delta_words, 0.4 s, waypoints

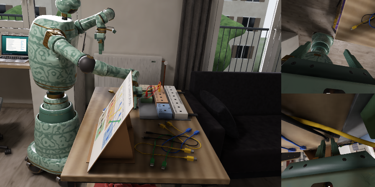R -14 566 1252, 6 65 -76, 100 -1 7, 19. L -248 342 1662, 0 100 0, 3 0 -100, 110. Base. Camera 582, 2 36 93, 100 -6 0

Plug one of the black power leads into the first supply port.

R left 3 down 6 away 17 tipaway 0 open 1 L near 1 B500500499
